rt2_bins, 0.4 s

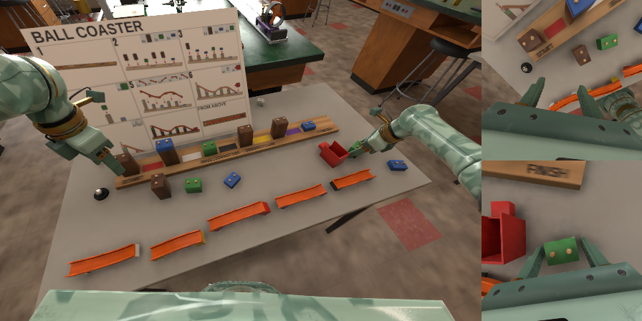R 610 -430 781, 27 26 -93, 68 -73 -1, 72. L 399 329 959, 0 0 -100, -43 -90 0, 64. Base. Head 1 54. Camera 157 2 1320, 59 1 -81, 2 -100 0

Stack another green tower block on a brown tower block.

0 128 128 128 128 128 126 173 128 128 128 128 128 128 108 128 128 128 128 128
